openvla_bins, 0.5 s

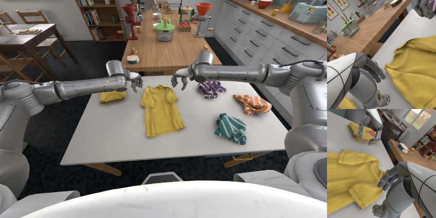R 100 -147 721, 0 59 81, -79 -49 36, 43, tips 14 21 134, 25 80 136, 7 81 135, -11 81 131. L -174 -141 747, 0 59 80, -37 75 -55, 37, tips 14 -24 134, 24 -78 136, 7 -78 136, -12 -78 132. Base. Camera 1412, 0 -60 -80

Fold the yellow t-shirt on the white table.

119 172 96 128 99 90 106 128 128 128 128 128 128 128 128 128 128 128 128 138 156 130 128 111 105 92 128 128 128 128 128 128 128 128 128 128 128 128 128 128 128
